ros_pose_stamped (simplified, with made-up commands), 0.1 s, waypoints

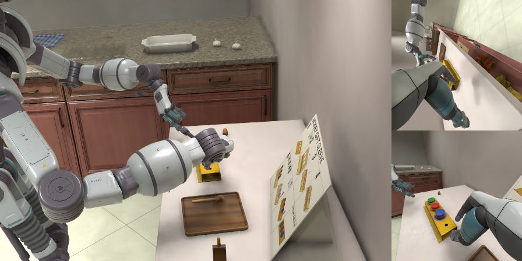R 683 -305 964, -16 48 -86, 86 49 12, 16, tips 21 33 153, 23 83 155, 8 54 93. L 661 97 940, 66 -12 -74, 27 96 9, 74, tips 21 6 153, 22 -122 154, 9 -54 93. Camera 331 -1685 1815, 19 87 -45, 97 -25 -7
right_pose: {position: {x: 0.6832, y: -0.3054, z: 0.9643}, orientation: {x: -0.471, y: -0.842, z: -0.177, w: 0.194}}
right_gripper: {position: 0.0156}
right_thumb: {thumb_x: 0.0214, thumb_y: 0.0327, thumb_z: 0.1531}
right_index: {index_x: 0.0230, index_y: 0.0832, index_z: 0.1550}
right_middle: {middle_x: 0.0084, middle_y: 0.0542, middle_z: 0.0929}
left_pose: {position: {x: 0.6608, y: 0.0971, z: 0.9401}, orientation: {x: 0.140, y: 0.923, z: -0.008, w: 0.357}}
left_gripper: {position: 0.0742}
left_thumb: {thumb_x: 0.0213, thumb_y: 0.0065, thumb_z: 0.1531}
left_index: {index_x: 0.0216, index_y: -0.1217, index_z: 0.1544}
left_middle: {middle_x: 0.0088, middle_y: -0.0544, middle_z: 0.0928}

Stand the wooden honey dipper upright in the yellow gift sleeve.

right_pose: {position: {x: 0.6833, y: -0.3206, z: 0.9640}, orientation: {x: -0.403, y: -0.883, z: -0.145, w: 0.193}}
right_gripper: {position: 0.0160}
right_thumb: {thumb_x: 0.0213, thumb_y: 0.0320, thumb_z: 0.1533}
right_index: {index_x: 0.0227, index_y: 0.0837, index_z: 0.1553}
right_middle: {middle_x: 0.0085, middle_y: 0.0544, middle_z: 0.0914}
left_pose: {position: {x: 0.6604, y: 0.0970, z: 0.9392}, orientation: {x: 0.139, y: 0.923, z: -0.009, w: 0.358}}
left_gripper: {position: 0.0732}
left_thumb: {thumb_x: 0.0213, thumb_y: 0.0060, thumb_z: 0.1531}
left_middle: {middle_x: 0.0088, middle_y: -0.0545, middle_z: 0.0930}
